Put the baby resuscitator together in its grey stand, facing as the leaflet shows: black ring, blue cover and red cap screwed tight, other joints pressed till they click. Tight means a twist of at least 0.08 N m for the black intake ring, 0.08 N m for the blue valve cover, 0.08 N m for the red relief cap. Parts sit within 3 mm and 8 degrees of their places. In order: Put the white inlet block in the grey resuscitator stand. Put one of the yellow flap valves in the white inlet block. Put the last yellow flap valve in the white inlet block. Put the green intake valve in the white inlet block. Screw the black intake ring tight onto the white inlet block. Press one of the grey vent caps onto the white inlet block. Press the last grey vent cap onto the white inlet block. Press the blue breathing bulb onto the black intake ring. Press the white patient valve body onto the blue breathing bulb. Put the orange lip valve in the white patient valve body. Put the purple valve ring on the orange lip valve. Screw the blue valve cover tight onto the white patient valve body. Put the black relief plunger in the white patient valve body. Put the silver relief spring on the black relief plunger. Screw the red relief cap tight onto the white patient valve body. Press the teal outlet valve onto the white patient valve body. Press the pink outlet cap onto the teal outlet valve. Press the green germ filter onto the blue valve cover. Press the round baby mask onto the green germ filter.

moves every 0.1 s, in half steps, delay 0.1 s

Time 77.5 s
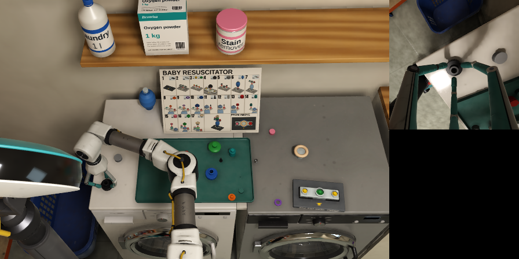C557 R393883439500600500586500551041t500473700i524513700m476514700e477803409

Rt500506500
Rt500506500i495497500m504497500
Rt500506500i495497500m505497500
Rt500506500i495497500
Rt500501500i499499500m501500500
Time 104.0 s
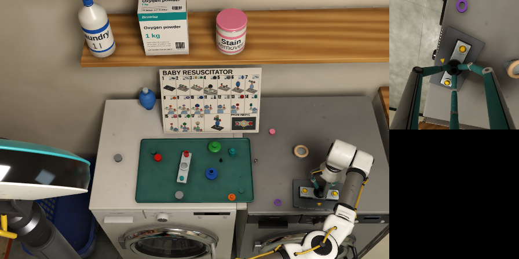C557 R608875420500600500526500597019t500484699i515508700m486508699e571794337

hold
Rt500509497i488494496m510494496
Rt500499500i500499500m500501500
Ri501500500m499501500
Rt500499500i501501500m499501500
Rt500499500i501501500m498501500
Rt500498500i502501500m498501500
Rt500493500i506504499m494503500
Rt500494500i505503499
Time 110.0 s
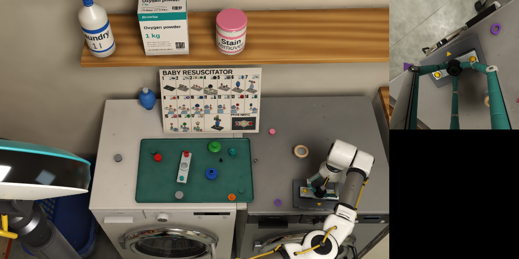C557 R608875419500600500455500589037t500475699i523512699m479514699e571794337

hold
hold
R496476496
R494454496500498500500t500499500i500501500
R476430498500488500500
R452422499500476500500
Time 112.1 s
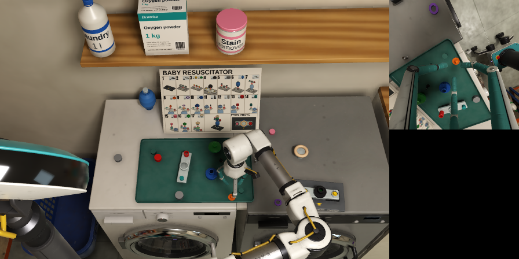C557 R519867422500600500416500446040t500473699i523513699m477513699e568792347

R348508502500418500500e456504589
R348508502500418500500
R350508503500420502500
R360510501500426502500
R376516502500434502500
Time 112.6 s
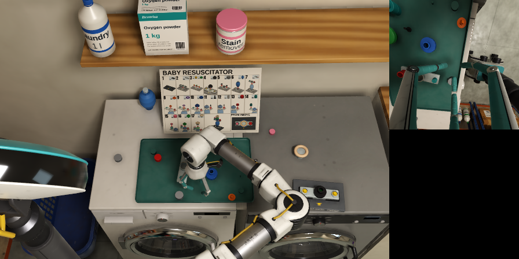C557 R485869424500600500464500407040t500473699i523513699m477513699e557794368

R406532500500450502500
R434550500500464500500
R466552498e485520515
R484542499e494516504
R496520498502498502500e504506496
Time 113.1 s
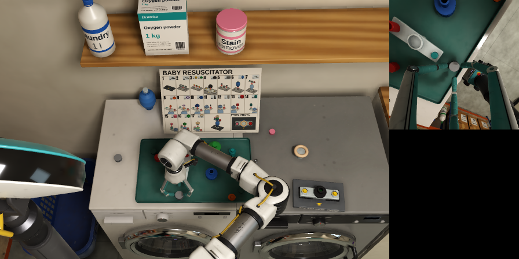C557 R469878424501600499495499400040t500473699i523513699m477513699e545798381

R498508496
hold
hold
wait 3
R500500500
hold
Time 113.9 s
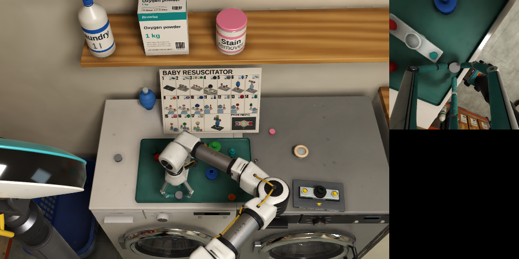C557 R468880424500600500495500400040t500473699i523513699m477513699e545799381

hold
hold
R498510496
R498522496
R500528496
R498524496
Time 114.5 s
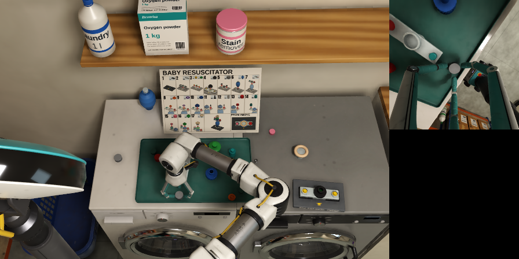C557 R469882424500600500495500400040t500473699i523513699m477513699e545800381

R498514496
hold
hold
Rt500502500i498499500m502499500
Rt500504500i496498500m504497500
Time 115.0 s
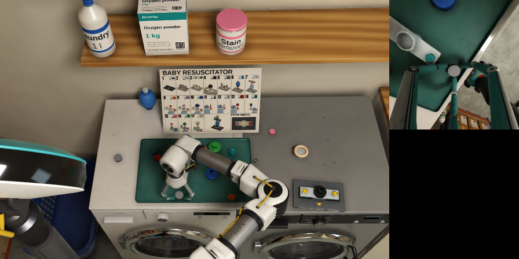C557 R469886424500600500495500400040t500474699i523513699m477513699e545801381

Rt500504500i496498500
Rt500504500i496498500m504498500
Rt500504500i496497500m504498500
Rt500501500i499499500m501499500
Rt500508497i489493496m510493496
Rt500515495i480488492m520488492
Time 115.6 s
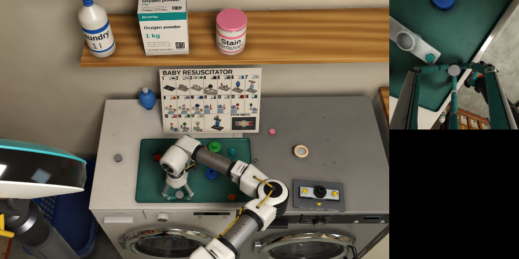C557 R469886424500600500495500400030t500478700i519511700m481511700e545801381

Rt500520493i474485489m526485489
Rm525486490
hold
Rt500518494
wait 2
R498476498
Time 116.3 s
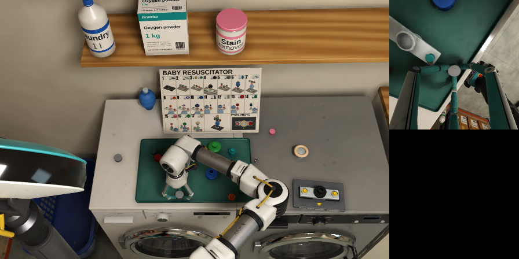C557 R469886424500600500495500400027t500480698i517511699m483510699e545801381

R502454498
R518428499500502500500
R540418497
R574432497500504498500
R602456496500504498500
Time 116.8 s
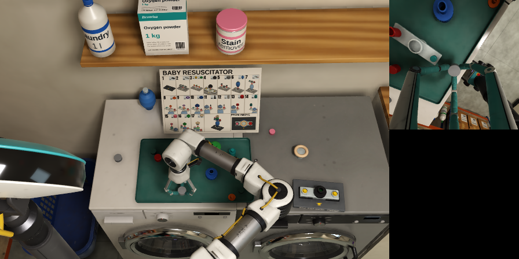C557 R473874424500600500494500400027t500480698i517511699m483510699e548797379

R628478494498506500500
R640486495498508500500e568486401
R646490497500508500500
R646488497500508498500
R646490495500508498500
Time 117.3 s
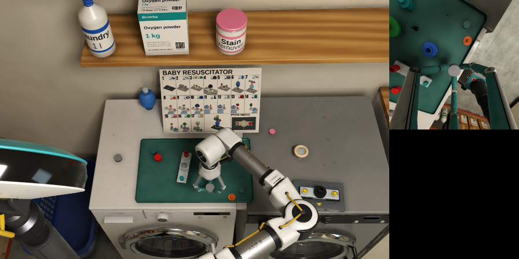C557 R503869423500600500489500401027t500480698i517511699m483510699e562793360

R646490495500506498500
R648490497500506498500
R648488497500506498500
R648488497500508498500
R646490495500508498500
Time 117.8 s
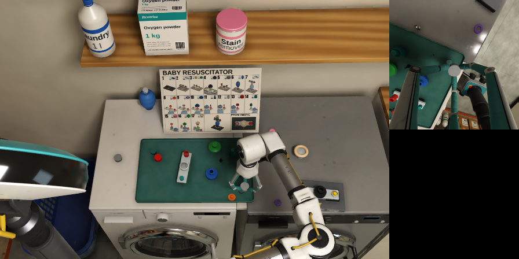C557 R537867423500600499484499401027t500480698i517511699m483510699e569792342

R646490495502508500500
R646490497502508500500
R648488497502508498500
R644488497500506498500
R634492496500506498500e500494502
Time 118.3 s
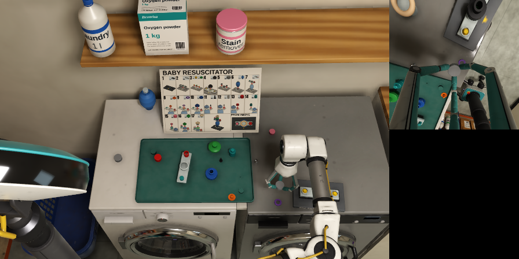C557 R570866422499600500478499402027t500480698i517511699m483510699e572792333

R618500497500506498500
R590520496
R562540498
R532548496
R512538499502502498500
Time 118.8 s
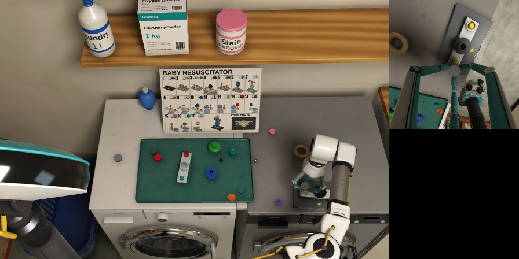C557 R593870422499600499475499403027t500480698i517511699m483510699e571792335

R500520498
R496506498t500517495i475484489m525486489
hold
hold
hold
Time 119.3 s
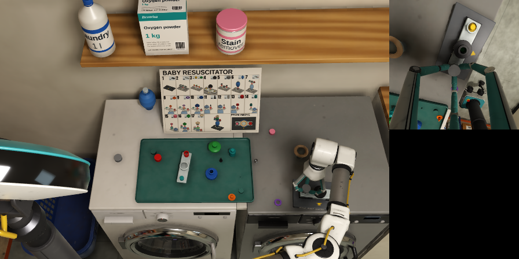C557 R594874422500600500474500403027t500480698i517510699m483510698e571793335

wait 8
Ri474486489m524485490
R496498498
R496504498
R494508498
R496510498
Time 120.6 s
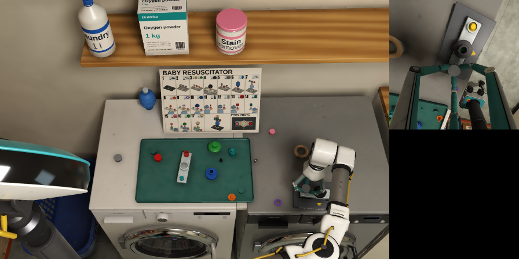C557 R593875422500600500474500403027t500480698i517511699m483510699e571793335

R496508498500506500500
R498504496500522500500
R498500498500534500500
R498498498500542500500
R496498500500544500500
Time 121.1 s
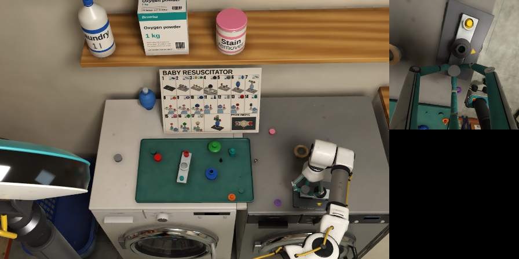C557 R593877422500600500461500408027t500480698i517511699m483510699e571794335

R494498498500546500500
R496498496500546500500
R498498494500544500500
R500498494500544500500
R500498496500544500500
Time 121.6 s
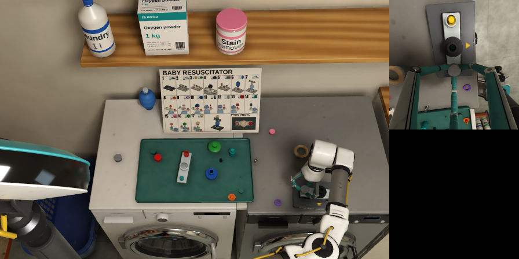C557 R593877422500600500432499427027t500480698i517511699m483510699e571794335

R500498498500544500500
R498500498500544498500i475484489m525486490
R496500500500538498500
R496498500500524500500
hold
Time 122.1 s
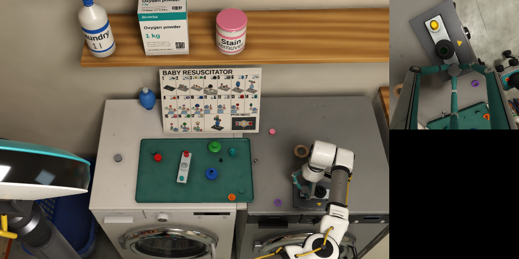C557 R593878422500600500412500452027t500480698i517510699m483510698e571794335

hold
hold
R496502496
R496506496
R498510496
R496512498
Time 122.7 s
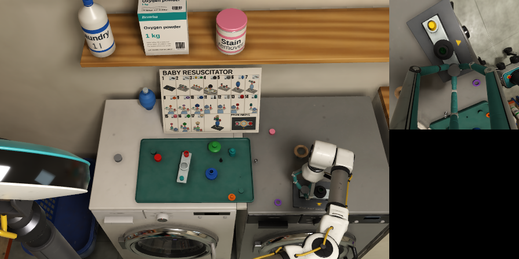C557 R593879422500600500411500455027t500480698i517510699m483510698e571794335

R496514498
R496518498
hold
Ri474487490m523487491
hold
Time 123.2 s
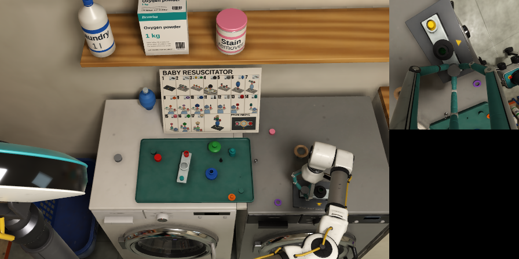C557 R593879422500600500411500455026t500479698i517509698m484509698e571795335

hold
R498508498t500519494i475486491
R498502498
R498496498
R496490498
R496490496
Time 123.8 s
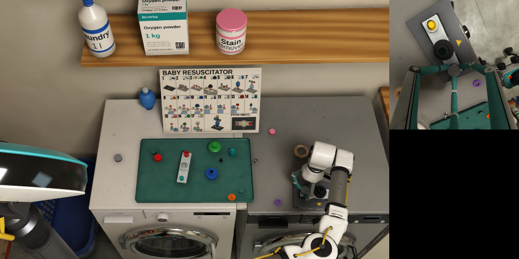C557 R593879422500600500411500455027t500480698i518510699m484510698e571795336

Ri475486489m524486490
hold
hold
R496494498
R496498498t500514496i481489493m519489493
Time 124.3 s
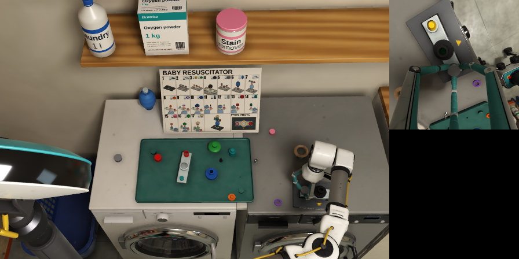C557 R593879422500600500411499454027t500480698i517510699m483510698e571795335

Rt500505499i493496498m506496498
Rt500499500i501500500m499500500
Rt500499500i501501500m499501500
Rt500499500i501501500m499501500
Rt500498500i501501500m498501500
Rt500494500i505504500m494503500
Rt500493500i506504500m494504500
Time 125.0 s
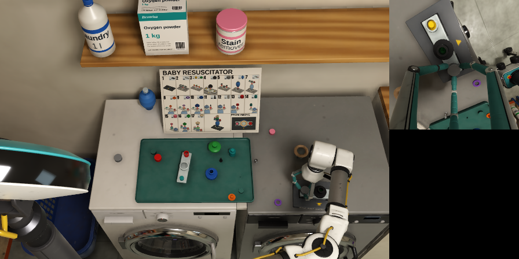C557 R593879422500600500411499454034t500476699i520511699m480511699e571795335

Rt500496500
Rm498501500
Rt500500501
Rm499500501
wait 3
R498474498
R494452498t500499500i501501500m499501500
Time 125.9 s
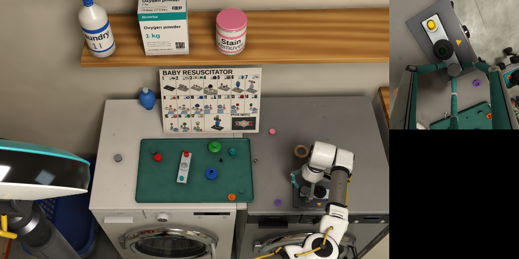C557 R593879422500600500411499454047t500470700i526515699m474515700e571795335

R478426503
R454418507e500480504
R421436517i501500500e499480508
R391466525e495490518
R368490530
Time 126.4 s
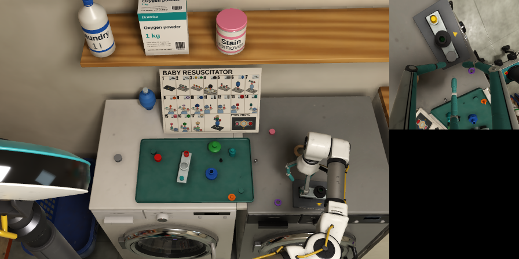C557 R584865424500600500411500455049t500469700i527516699m473515700e571791335

R356500533
R352502533
R350502534
R350502536500502500500
R348502536
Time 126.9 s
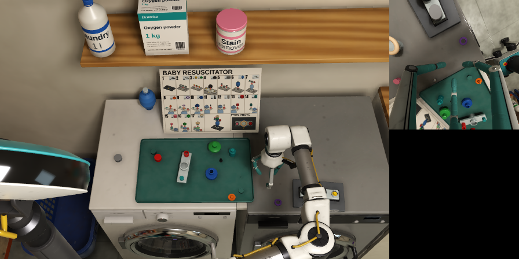C557 R553866432500600500411500455049t500469700i527516699m473516700e569792343

R348502536e469502574
R348504536
R350502536
R350502536
R350502534
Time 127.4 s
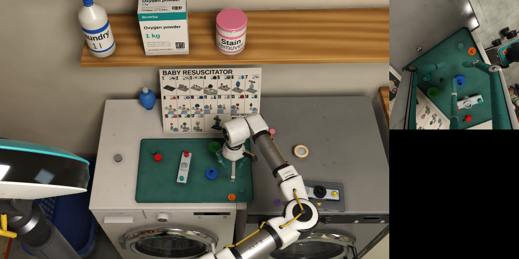C557 R519867441500600500411500455049t500469700i527516699m473516700e561792361

R350504536
R350504536e427504587
R350502536e421502585
R350502536e413502584
R350504534
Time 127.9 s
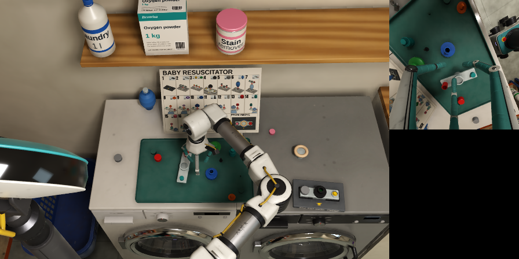C557 R486868450500600500411500455049t500469700i527516699m473516700e546793381

R350502536
R348502536
R348502536502502500500
R350502534
R350502534
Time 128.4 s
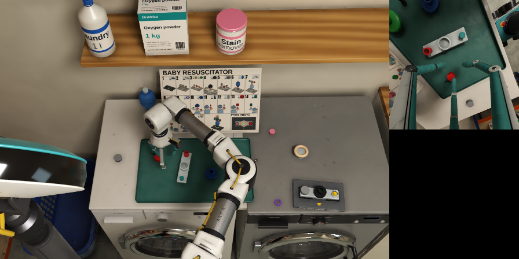C557 R452870458500600499410500456049t500469700i527516699m473516700e522794399

R350502536
R350504536
R352504535
R362506531
R376510528
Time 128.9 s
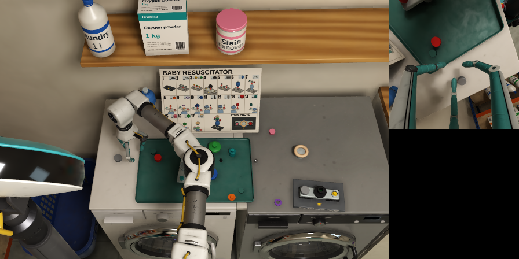C557 R419871467501600499410500456049t500469700i527516699m473516700e490795409

R405530520
R433548514
R464552506
R484540503
R496522500
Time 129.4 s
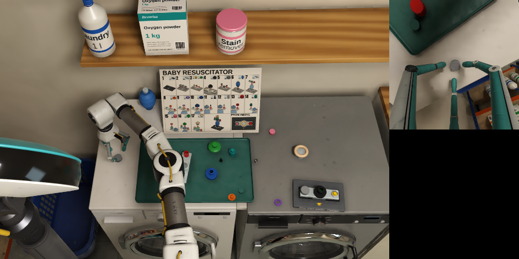C557 R402879471501600499410500456049t500469700i527516699m473516700e466799409

hold
hold
hold
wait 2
R500498496
hold
